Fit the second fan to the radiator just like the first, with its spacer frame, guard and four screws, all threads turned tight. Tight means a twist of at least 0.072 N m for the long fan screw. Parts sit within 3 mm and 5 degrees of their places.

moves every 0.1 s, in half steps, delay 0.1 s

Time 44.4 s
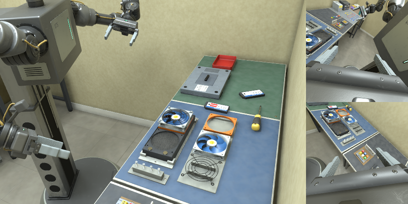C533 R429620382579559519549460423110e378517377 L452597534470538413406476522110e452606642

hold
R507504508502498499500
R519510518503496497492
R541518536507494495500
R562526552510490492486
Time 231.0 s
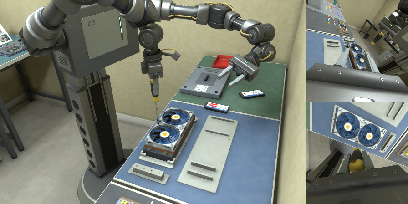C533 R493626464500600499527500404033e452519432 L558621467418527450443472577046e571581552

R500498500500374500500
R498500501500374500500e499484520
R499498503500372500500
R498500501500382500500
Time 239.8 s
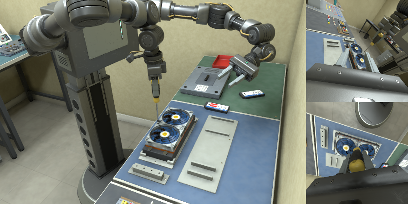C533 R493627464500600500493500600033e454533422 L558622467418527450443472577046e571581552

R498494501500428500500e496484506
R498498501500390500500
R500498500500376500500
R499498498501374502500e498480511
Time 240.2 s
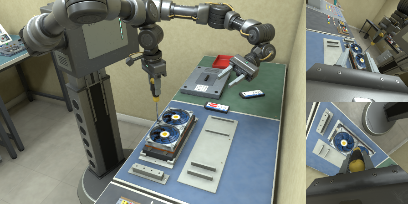C533 R492626464500600500444500583033e454531423 L558621467418527450443472577046e571581552

R499500498499374503500
R499500498498376501500
R500498500500374500500e496482512
R500498500500374500500
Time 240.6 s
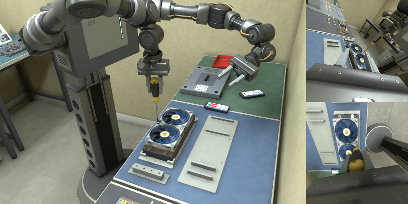C533 R493626464500600499401500511033e453527425 L558622467418527450443472577046e571581552

R500500500500376500500
R498500501500376500500e498482513
R500500500500372500500
R500498500500372500500
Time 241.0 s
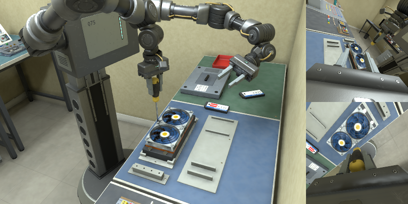C533 R492626464500600500427500432033e453524428 L558621467418527450443472577046e571581552

R500498500500372500500e497482516
R499498498500374500500
R500498500500374500500
R500500500501374502500e501484519
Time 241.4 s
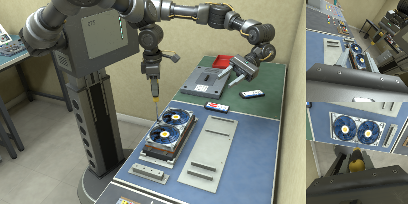C533 R493626464500600500506500400033e452520431 L558622467418527450443472577046e571581552

R500500500498374501500
R502498499500374500500
R501498502500374500500
R500498500500376500500e501484521
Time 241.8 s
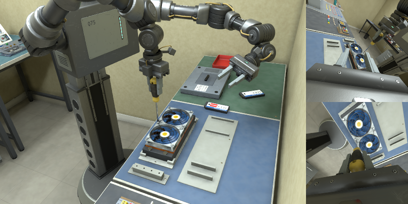C533 R493626464500600500580500440033e452517434 L558621467418527450443472577046e571581552

R498500501498374501500
R498502501500398500500
R501506502500444500500
R500508500500510500500
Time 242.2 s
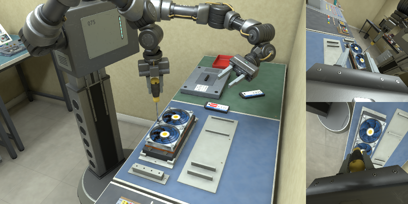C533 R493626464500600500599500511033e452514437 L558621467418527450443472577046e571581552

R500506500500570500500e504512494
R499502498500610500500
R499502498500624500500
R499502498500628500500e501516480
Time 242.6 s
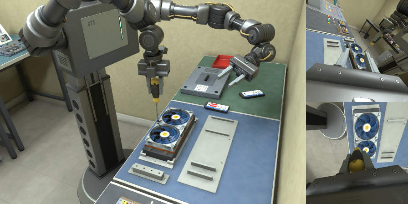C533 R493627464500600500593500464033e453516436 L558622467418527450443472577046e571581552

R497502499500628500500
R497502499499630498500
R497502499499630498500e500518483
R497502499500628500500
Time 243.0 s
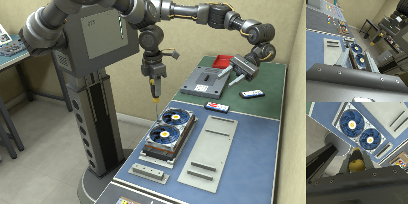C533 R493627464500600499532499405033e453520432 L558621467418527450443472577046e571581552

R499502498502626499500e502516487
R497502499500628500500
R498502501500630500500
R498502501500630500500
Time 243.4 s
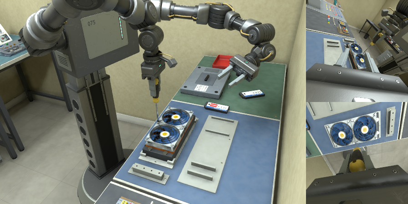C533 R493627464500600500448500415033e453523429 L558621467418527450443472577046e571581552

R498502501502626499500e502518487
R498502501502628499500
R498502501502626499500
R500502500500626500500e505520490
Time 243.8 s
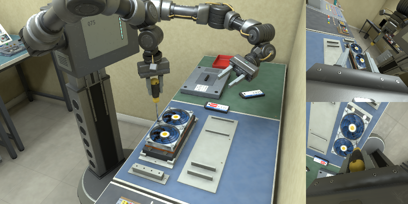C533 R492627464501600499401500485033e453526427 L558621467418527450443472577046e571581552

R500502500502626499500
R500502500500626500500e503516490
R498502501502626499500
R500502500502628499500
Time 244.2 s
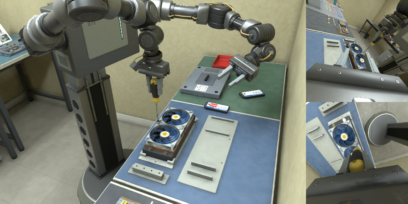C533 R493627464500600499424500565033e454530424 L558621467418527450443472577046e571581552

R500502500500628500500e504518492
R500502500500600500500
R498502501500554500500
hold
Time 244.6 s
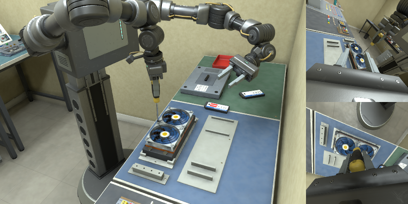C533 R493627464500600499490501600033e454533423 L558622467418527450443472577046e571581552

hold
hold
R500498500
R500494500500492500500
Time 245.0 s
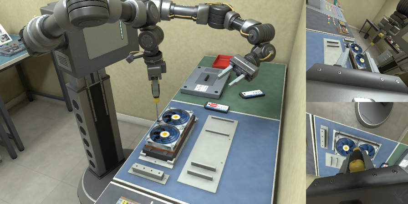C533 R493627464500600500494500600033e454533422 L558621467418527450443472577046e571581552

R500492500500452500500
R498494501500408500500e496480508
R498498501501380502500
R497500499498376501500
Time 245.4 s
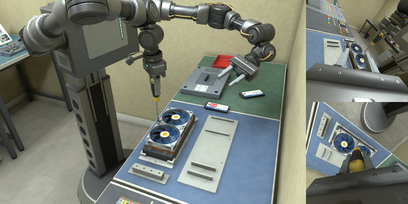C533 R493626464500600500454500589033e454532423 L558621467418527450443472577046e571581552

R499500498500374500500e495482510
R499498498500374500500
R500498500500374500500
R498498501498374501500e498482513
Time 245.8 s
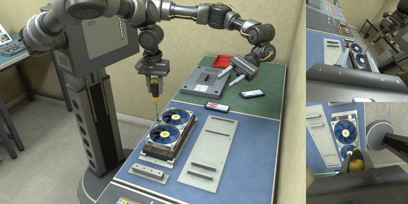C533 R493626464500600500403500522033e453528425 L558622467418527450443472577046e571581552

R500500500498374501500
R500500500500374500500e498480513
R500500500501374502500
R499498498500374500500
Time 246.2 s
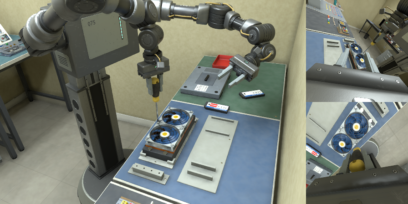C533 R493626464500600500421500439033e453525427 L558621467418527450443472577046e571581552

R499498498500376500500e497482514
R500498500500374500500
R500500500500374500500
R500500500500374500500e500486517
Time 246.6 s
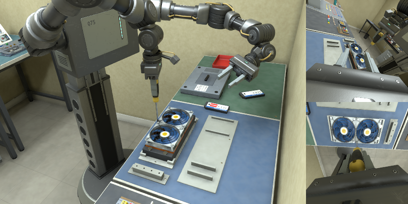C533 R493626464500600500495500400033e453521430 L558622467418527450443472577046e571581552

R500500500500374500500
R500498500498374501500
R501498502498372501500e499482522
R501498502501372502500
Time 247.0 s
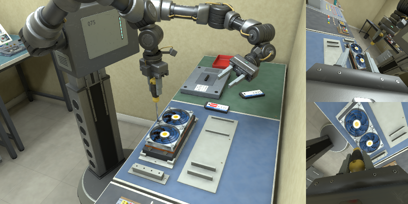C533 R493626464500600500573499432033e452518433 L558621467418527450443472577046e571581552

R500498500501374502500
R500500500500384500500e501484519
R500506500500422500500
R500508500500474500500
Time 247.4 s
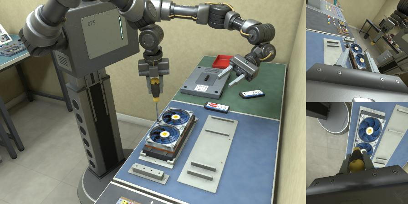C533 R493626464500600500600500507033e452515437 L558621467418527450443472577046e571581552

R498508501500542500500
R500502500500592500500
R499502498500620500500
R499502498502626499500e499516481
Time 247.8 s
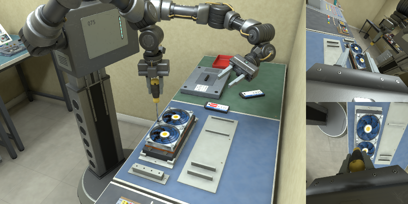C533 R493627464500600499597500474033e453516436 L558621467418527450443472577046e571581552

R497502499501628497500
R497502499499628498500
R498502501500628500500
R499502498500628500500e503518484
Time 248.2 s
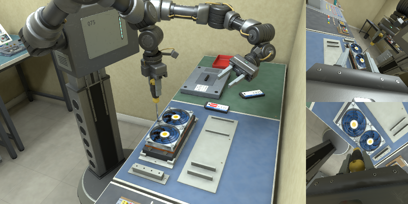C533 R493627464500600499543499410033e453519433 L558621467418527450443472577046e571581552

R499502498502630499500
R497502499502628499500e501518485
R498502501500628500500
R498502501500626500500
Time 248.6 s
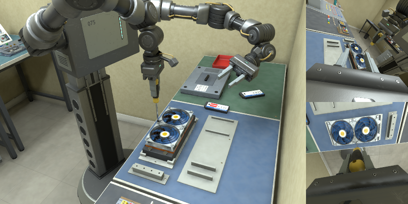C533 R493627464500600500458500409033e453523429 L558621467418527450443472577046e571581552

R498502501500628500500e504518488
R498502501502630499500
R498502501502630499500
R498502501502626499500e502520489
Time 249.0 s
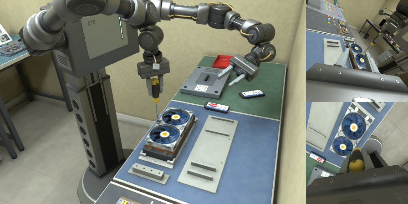C533 R493627464500600499403500474033e453526427 L558621467418527450443472577046e571581552

R500502500502626499500
R500502500500626500500
R501502502500628500500e505520490
R500502500502628499500
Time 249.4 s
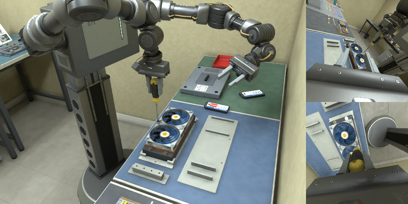C533 R493627464500600499418500557033e454530424 L558621467418527450443472577046e571581552

R500502500502628499500e501516491
R500502500502620499500
R500502500500578500500
R498502501500534500500
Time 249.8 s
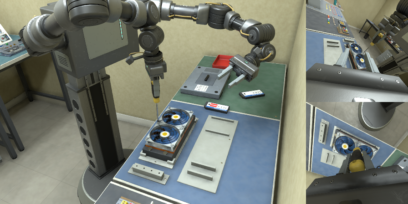C533 R493627464500600499486500599033e454533423 L558621467418527450443472577046e571581552

hold
hold
hold
R500498500
R500494500500494500500
